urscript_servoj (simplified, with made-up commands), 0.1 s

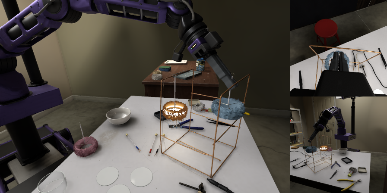R joints -31 60 -3 44 -33 46 57, 768 318 232, 67 -10 -74, -16 -99 -1, 1. Torso joints 80. Camera 835 -99 365, -60 71 -38, 78 62 -7
servoj([-0.5468, 1.0458, -0.0454, 0.7648, -0.5794, 0.8081, 0.9929])
rq_move(252)
set_torso([0.080])

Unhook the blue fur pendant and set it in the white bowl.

servoj([-0.5519, 1.0232, -0.0460, 0.7817, -0.5785, 0.8153, 0.9933])
rq_move(255)
